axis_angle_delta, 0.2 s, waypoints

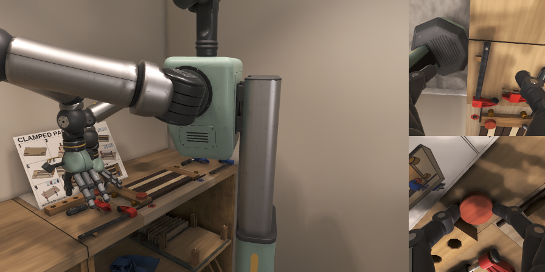R 569 -175 881, -4 -3 -100, -90 -44 5, 38, tips 0 -29 145, 23 101 131, 0 26 146, -23 101 130. L 407 151 1023, 0 1 -100, 91 -41 0, 99, tips 0 59 145, 23 -102 129, 0 -58 146, -23 -102 129. Base. Camera -119 852 1413, 20 -95 -24, -98 -21 1

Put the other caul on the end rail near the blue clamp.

right position: 0.0 0.0 0.7; gripper: 2.2; thumb: 0.0 1.0 -0.2; index: 0.0 -0.8 0.6; middle: 0.0 -1.4 -0.4; ring: 0.0 -0.8 0.6
left position: 0.0 0.0 0.0; gripper: 10.0; thumb: 0.0 0.0 0.0; index: 0.0 0.0 0.0; middle: 0.0 0.0 0.0; ring: 0.0 0.0 0.0
base: 0.0 0.0 0.0
